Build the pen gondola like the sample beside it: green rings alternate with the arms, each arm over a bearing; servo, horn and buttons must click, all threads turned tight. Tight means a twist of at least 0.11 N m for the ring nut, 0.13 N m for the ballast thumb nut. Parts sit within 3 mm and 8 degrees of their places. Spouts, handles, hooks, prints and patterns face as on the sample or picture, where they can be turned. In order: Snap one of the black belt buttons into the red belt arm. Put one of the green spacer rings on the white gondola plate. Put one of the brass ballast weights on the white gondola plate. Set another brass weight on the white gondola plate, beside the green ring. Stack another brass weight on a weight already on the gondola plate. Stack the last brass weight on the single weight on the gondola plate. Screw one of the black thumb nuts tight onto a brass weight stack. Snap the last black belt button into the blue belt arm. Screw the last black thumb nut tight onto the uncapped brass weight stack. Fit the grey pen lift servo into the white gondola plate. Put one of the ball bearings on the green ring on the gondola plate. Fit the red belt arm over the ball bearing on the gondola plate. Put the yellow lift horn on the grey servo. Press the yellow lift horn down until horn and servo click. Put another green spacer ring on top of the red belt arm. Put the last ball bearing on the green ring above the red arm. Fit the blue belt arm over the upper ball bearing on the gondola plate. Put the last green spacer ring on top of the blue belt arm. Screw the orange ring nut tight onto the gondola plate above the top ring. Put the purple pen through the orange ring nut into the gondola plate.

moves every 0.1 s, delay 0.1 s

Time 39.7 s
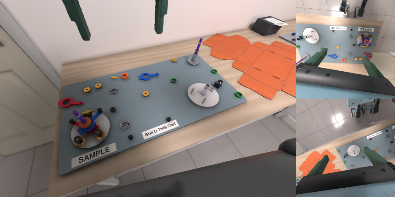C553 R577518291500600500402500481110e623479232 L490524303500600500402500480110e426505278 E489553

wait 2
R502501500500501501500
R506502499500502502500
R510504498500504502500
R513506497500506503500
R515508496500507505500
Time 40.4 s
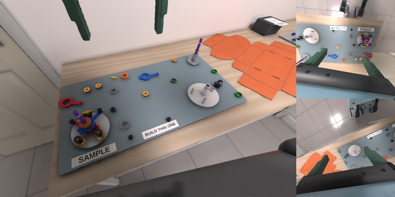C553 R580519291496600500401496487110e627483231 L490524303500600500402500480110e426505278 E489553

R517511496499507506500
R518514496499508506500
R517517496498508507500e522532497
R514520496498508508500e523537501
R511523497497507508500e522540504
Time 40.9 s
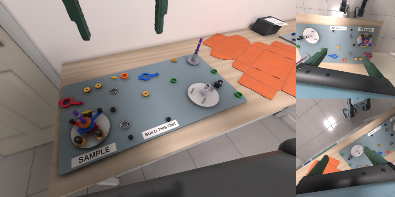C553 R589528288483599499401483501110e639499229 L490524303500600500402500480110e426505278 E489553

R506526498496506507500e519540508
R501527500496505507500e516542513
R495527502496503507500e513543519
R489527502495501506500e510543524
R484526503495499504500e506541529
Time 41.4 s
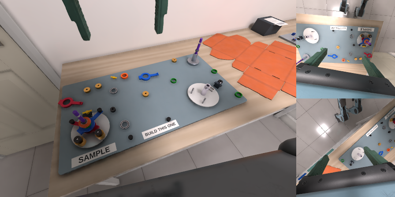C553 R588542289470595493405470510110e647522237 L490524303500600500402500480110e426505278 E489553

R479524504496497503500e501537534
R474521504497496501500e496534538
R471518504498495499500e492529541 Le501500500
R469515503499494498500e489522543
R468511502500493496500e484514544
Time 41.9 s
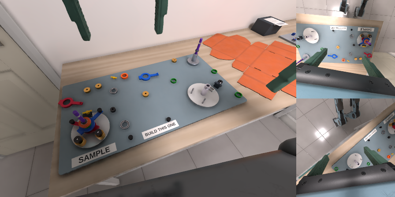C553 R574553291470594486405470504110e644539258 L490524303500600500402500480110e426505278 E489553

R469510501501493495500e481509542
R470507500503493494500e479504540
R472505499504494493500e478498537
R475503498505494493500e477494533
R478503498505494493500e477491529
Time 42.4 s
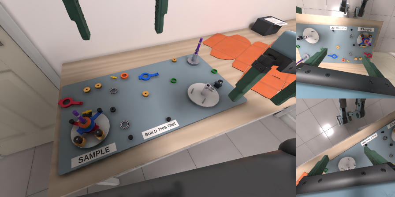C553 R558556290484598489402483490110e632540279 L490524303500600500402500480110e426505278 E489553

R481502498505495493500e478488525
R484501498505496493500e482489521
R487500498505497494500e483488517
R490500498505497495500e486490513
R493500498504498496500e489493510
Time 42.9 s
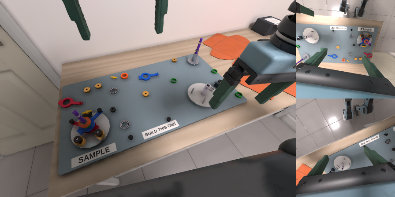C553 R550557289497600498402497482110e622534290 L490524303500600500402500480110e426505278 E489553

R495500499502499497500e492494507
R498501500501499498500e496496503
hold
R500500500
hold
hold
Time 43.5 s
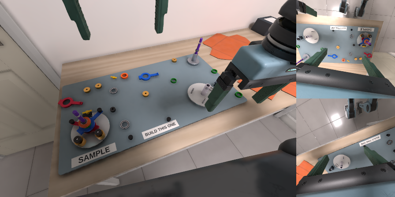C553 R548557289500600500402500481110e620532291 L490524303500600500402500480110e426505278 E489553

hold
B500497501
B500494503
B500490504
B500487505
B501485506
B501482508
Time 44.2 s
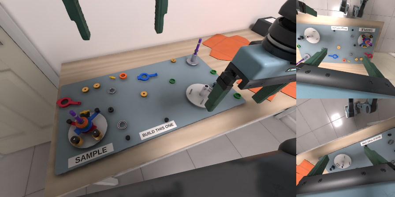C553 R548557289500600500402500481110e620532292 L490524303500600500402500480110e427505278 E489553

B501479509
B500476510
B501474510
B501472511
B501470513
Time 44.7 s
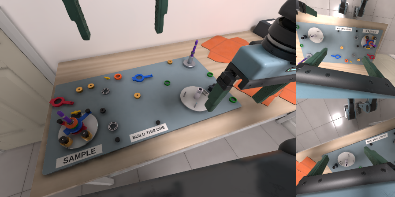C553 R548557289500600500402500481110e621532293 L490524303500600501402500480110e427505278 E489553

B501467514
B501465514
B501464514
B501463515
B502462516
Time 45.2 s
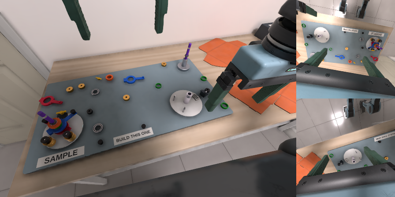C553 R548557289500600500402500481110e621532293 L490524303500600500402500480110e428505278 E489553

B502462516
B501461516
B501461516
B502461517
B502461516
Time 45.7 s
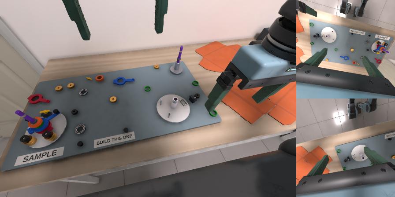C553 R548557289500600500402500481110e621532293 L490524303500600501402500480110e428505278 E489553

B501461516
B501462516
B501463515
B501465514
B501466514
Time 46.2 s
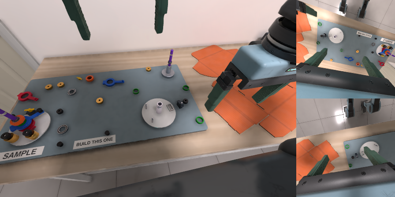C553 R548557289500600500402500481110e621532293 L490524303500600500402500480110e428505278 E489553

B502468514
B501470513
B501472511
B501474510
B501476510
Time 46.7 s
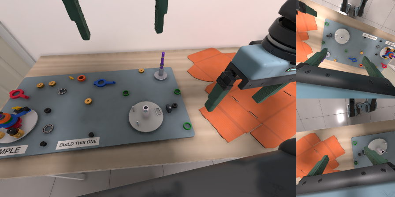C553 R548557289500600500402500481110e621532292 L490524303500600500402500480110e427505278 E489553

B500479509
B500482507
B500485506
B501488505
B501492504
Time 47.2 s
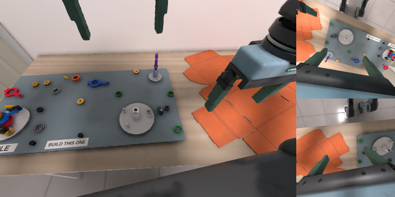C553 R548557289500600500402500481110e620532292 L490524303500600500402500480110e427505278 E489553

B500495502
hold
hold
hold
hold
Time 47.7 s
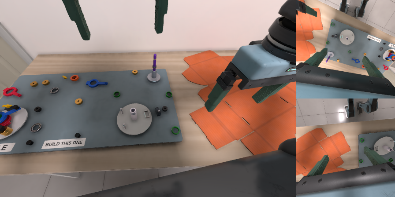C553 R548557289500600500402500481110e620532292 L490524303500600500402500480110e426505278 E489553

hold
hold
E506499
E527495
E559489
E589483
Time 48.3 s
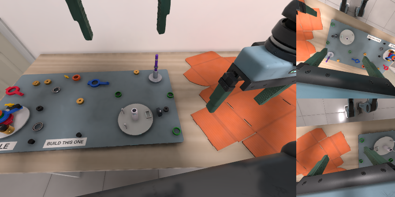C553 R552557286500600500401500486110e623532284 L494524303500600500401500485110e429505282 E492553

E605480
E600481
E575486
hold
hold
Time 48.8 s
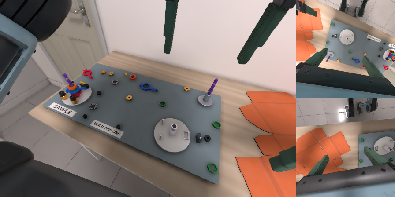C548 R571559255500600500406500534110e634534220 L528526297500600500406500533110e461507308 E520547

hold
hold
hold
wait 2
R499508513500516500500e499490499 L487509504e483497505
R499516527500531500460e497485503 L474519508500500500460e465497510
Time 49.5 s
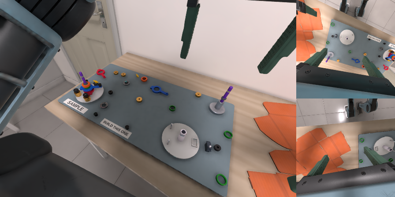C547 R572559253500600500408500540110e633532215 L530527296500600500407500537110e461507311 E522547

R499521537500537500460e495494513 L463525512500499500460e452497511
R499525542500538500460e493504522 L459528512499499500460e451504511
R500528543500538500460e492508525 L458530512499499500460e451512511
R500528543500538500467 L459531512500500500460e451511507
R499528543500538500500 L458530512500500500464e452511503
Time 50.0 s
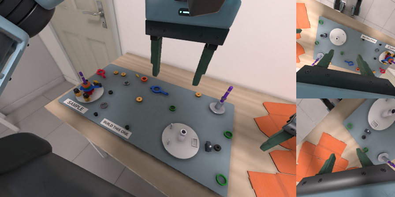C547 R572572273500600499455501589051e629533226 L510541302500600500406500535057e435510316 E522547

R499529543501538500500 L458530512e454517502
R499530542501538500500 L458531513500499501500
R499530540500538500500 L459530512
R499528532500538500500 L459530512
R499523522500535499500 L459531512500499500500
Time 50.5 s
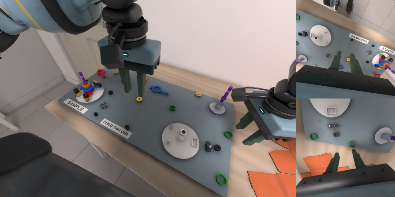C547 R571589297500600499531501595040e622540239 L485560309500600501406500534028e410521315 E522547

R499513511501522499500 L459531512
R500504504 L459531512
L460531512e459519480
L460532512e461516477
L461532512500499500500
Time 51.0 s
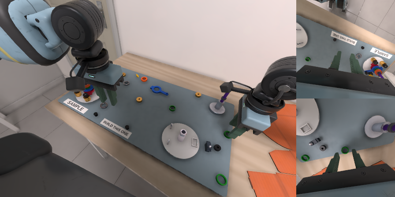C547 R571593300501600500549499587040e621541241 L465575315500600501406500534028e387533306 E522547

L462532511
L469529509
L478523506
L489513503
L496504501
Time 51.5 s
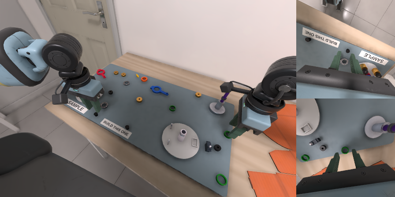C547 R571593300501600500548499587040e621541241 L448590320500600500406500533028e375539296 E522547

hold
hold
R500508498 L501508501500499500500
R500516497499501501500 L501516501
R500518498 L500518501
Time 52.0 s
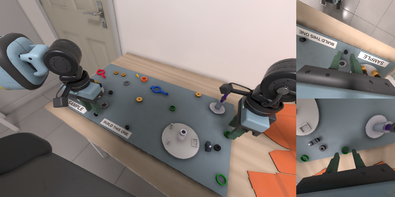C547 R571596299501600500549500587040e621543240 L448594320500600501405500532028e375541296 E522547

R500514500500500500481 L500516500500500501478
R500507500 L500509500
L500502500500500500500
R500499500
hold
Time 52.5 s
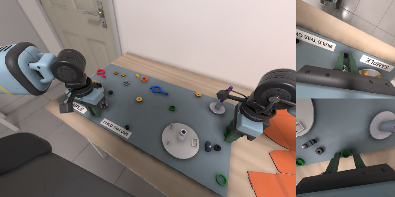C547 R571599299501600500549500587030e621545240 L448598320499600500405499532014e375542296 E522547

L500500500
R500498500500501500500 L500497501500499500500
R498486500500505500500 L499484504500494500500
R495473499500511500493e498484503 L499470511500488500500
R484466498500517500504 L497466526500483500500
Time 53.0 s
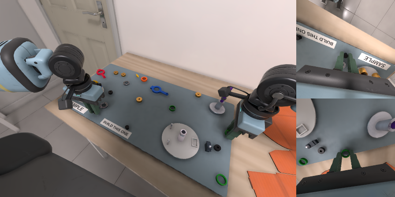C547 R570593299501600500556500583025e621542241 L448591323500600501403500523014e376540296 E522547

R473466497500521500500 L496470541500480500500
R463471497499522500500 L495478551500479500500
R457478496499522500500 L494485555500479500500
R454486496500523500500 L494491557501478500500
R453491495500523500500 L494495557501478501500e523494518
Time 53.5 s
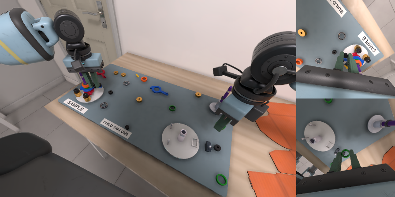C547 R550580297501600500584499554025e612534251 L445580349500600500401500484014e384537304 E522547

R452496495500523500500 L494499557501479501500e525493518
R454500496500523500500e472493522 L494503558501479500500
R463506496500523501500e476496517 L493510556501478500500
R474509497500521501500e483497511 L494517551502479501500
R486508498500513501500e491501506 L497527532502486501500
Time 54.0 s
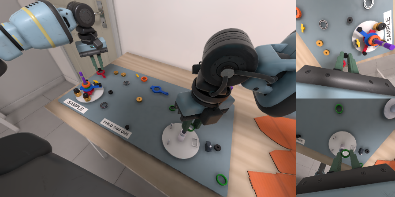C547 R529581294501600500599499515025e599531261 L441583378500600499415500447014e400536314 E522547

R496503500500505500500 L499531512501494501500
L499521502
hold
L500501500
L500501500
hold
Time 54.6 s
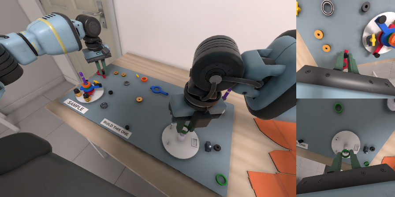C547 R528582294501600500599499510025e598531262 L441592381500600500418500442014e402539315 E522547

hold
R500503500 L499503499500500499500
R501506499 L498507499
R501509499 L498509499
R500509500 L500508500
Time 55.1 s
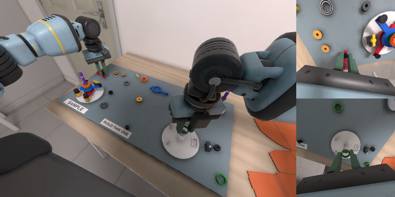C547 R528583294501600500599499510025e598532262 L441594381500600500418500442014e402540315 E522547

R500510500 L500506500
R500512500 L500505500
R500517500
R500520500
R500520500
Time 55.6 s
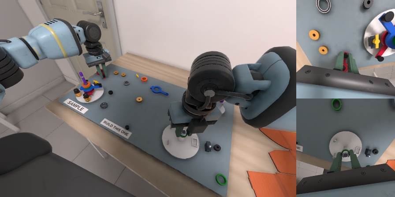C547 R528591294501600500599499511025e598537262 L441596381500600500418500442014e401541315 E522547

R500517500
R500512500
R499506500500500500510
R500502500500500500508
R500500500
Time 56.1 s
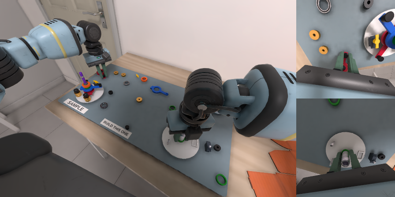C547 R528597294501600500599499511033e598540262 L441596381500600500418500442014e401541315 E522547

hold
hold
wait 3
R500484500 L500504500
R501469501 L500507500
R504460507500501500500 L500508500
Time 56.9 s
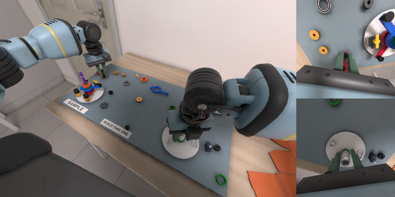C547 R528593294501600500599499511033e598537262 L441597381500600500418500442014e401542315 E522547

R509462515500501500506 L500511500
R516473529500501500500 L500513500
R522487540499502500500 L499516500
R525497546499502500500 L499516500
R525502547500502500500
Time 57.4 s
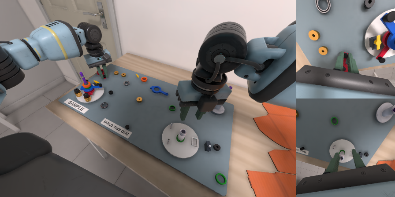C547 R536578308500600500600500508039e597532263 L441598382501600501418501442014e401542315 E522547

R526506547501502500500
R525509546501502499500
R525512546500502499500
R524515545500502500500
R523519543
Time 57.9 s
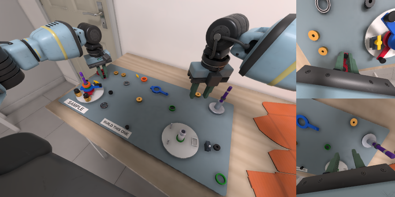C547 R549582332501600499600500504039e588535268 L441598382501600501418501442013e401542315 E522547

R521522540501501499500
R516524531501502499500
R511525521501502499500
R506518512
R502508506
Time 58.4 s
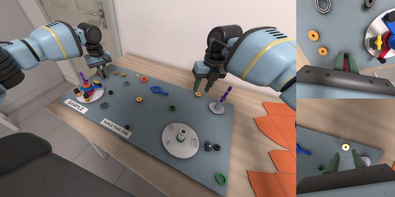C547 R558593348501600500600499501039e575540273 L441598382501600501418501442013e401542315 E522547

hold
hold
hold
hold
R499501502
R499502504
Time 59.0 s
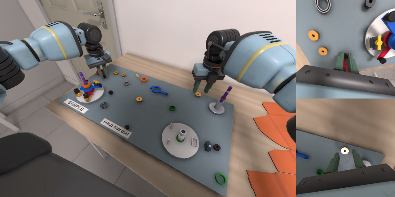C547 R558594348501600500600499501039e575540273 L441598382501600501418501442013e401543315 E522547

hold
hold
hold
L498505500
L498499500499500500510
L499497500499500500509
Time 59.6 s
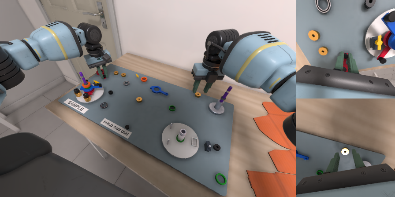C547 R558594349501600500600499501039e574541273 L441598381501600501418501442013e401542315 E522547

L499496500
hold
hold
L500501500
L501498500
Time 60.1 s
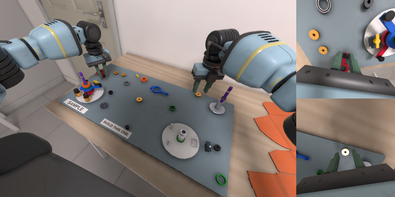C547 R558594349501600500600499501039e574540273 L441597381501600500418501442022e401542315 E522547

L504487502500502500500
L509477507500506500517
L522480516500509500500
L532491523500512500500
L530505521500513501500
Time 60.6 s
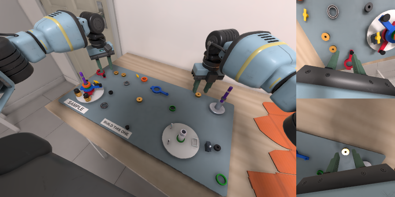C547 R558594349501600500600499501039e574540273 L449589388501600500412501453039e414539319 E522547

R500500500 L520513514501512501500
L509511507501507500500
hold
hold
hold
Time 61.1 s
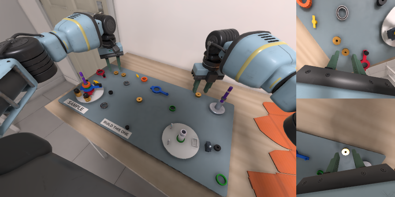C547 R558594349501600500600499501039e574540273 L454593391501600500407501463039e422541321 E522547

L500505500
L501510500500501501500
L500515500
L500515500500500500480
L500510500
hold
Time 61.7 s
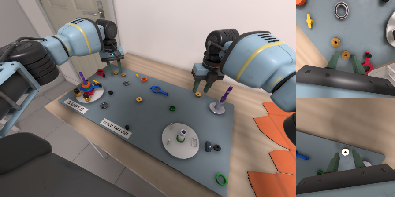C547 R558594349501600500600499501039e574540273 L454599391500600500407500464027e422544321 E522547

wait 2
L500500500500500500491
L501497499
L505486493500501500500
L511474486e488485497
L520472473500501500500e483484496
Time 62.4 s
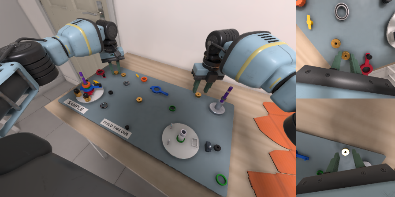C547 R558594349501600500600499501039e574540273 L456595389500600500406500465025e420541321 E522547

L528479462499502500500e482490495
L532486457e487494497
L533489455499501500500e492496498
L534491454499502500500e497496499
L534493454499502499500e500497500
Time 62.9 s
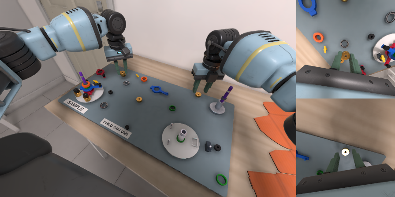C547 R558593348501600500600499501039e574540273 L472585368499600501406500467025e413536319 E522547

L535494454499502499500e505497501
L535496454e509497502
L535497454500502500500
L534499454
L534498455499502500500
